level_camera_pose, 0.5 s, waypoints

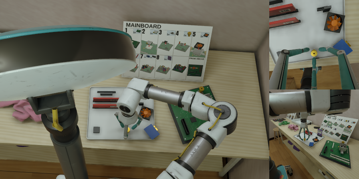R 9 1439 580, -1 100 0, 77 1 -64, 40, tips 0 -27 199, 23 13 200, -23 13 199. Base. Camera 1472, 3 88 48, 100 -3 0
R502860395499600500577501436040t500500500i500500500m500500500 B500500500

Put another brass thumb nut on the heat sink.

R502860395500600500577500436028t500508500i493496500m505497500
